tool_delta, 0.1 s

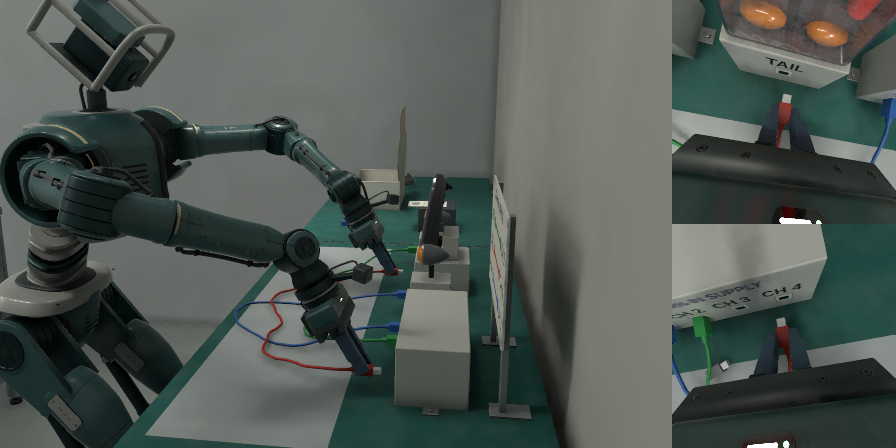R 36 476 1015, 49 87 -8, -16 0 -99, 16. L 119 475 1520, 50 86 -9, -16 -1 -99, 16. Base. Camera 519, 0 24 97, 100 1 0

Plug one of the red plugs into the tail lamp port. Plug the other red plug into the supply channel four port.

R500501500500500500484 L501498501500500500484 B500500500
